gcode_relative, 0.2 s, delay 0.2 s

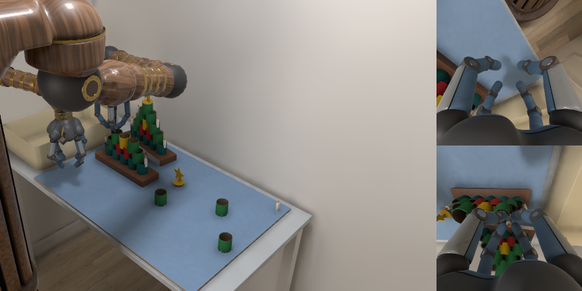R 578 279 190, -3 -1 -100, 70 71 -3, 19, tips 0 -20 178, 19 -1 178, 0 19 178, -19 0 178. L 358 265 126, 0 0 -100, -99 -13 0, 56, tips 0 38 179, 38 0 179, 0 -38 179, -37 0 178. Base. Camera -380 -985 1021, 69 52 -50, 63 -77 7

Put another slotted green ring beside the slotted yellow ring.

T1 G91 G1 X1.9 Y-4.4 Z32.2 A0.0 B0.0 C-0.3 S22.3
T2 G91 G1 X11.2 Y-22.9 Z1.8 A0.0 B0.0 C0.0 S55.6
